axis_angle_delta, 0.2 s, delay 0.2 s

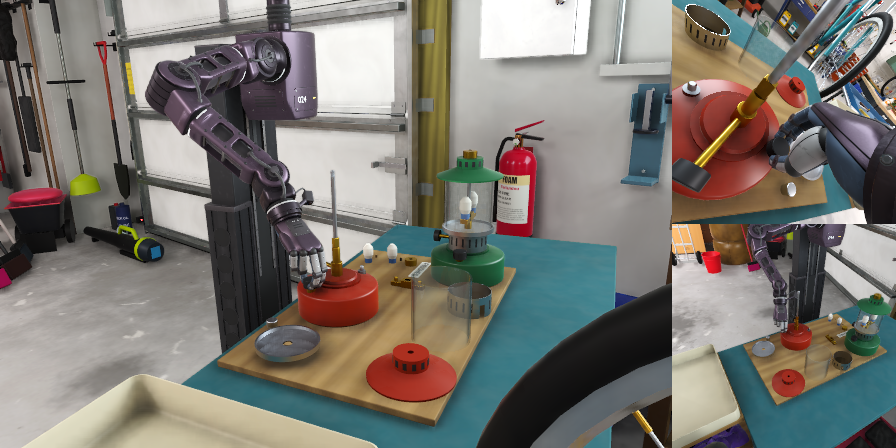R 389 -484 912, 0 0 -100, 90 -44 0, 18, tips 12 23 104, 20 55 105, 5 54 105, -8 36 47, -18 35 43. Base. Camera 862 -1260 1281, -45 85 -28, 89 46 -4

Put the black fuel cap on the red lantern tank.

position: 0.0 0.0 0.3; rotation: -0.01 0.00 -1.00 40.8; gripper: 0.3; thumb: 0.3 1.7 -0.5; index: -0.2 -1.0 -0.3; middle: 0.0 -0.7 -0.3; ring: 0.0 0.0 0.0; little: 0.0 0.0 0.0
base: 0.0 0.0 0.0
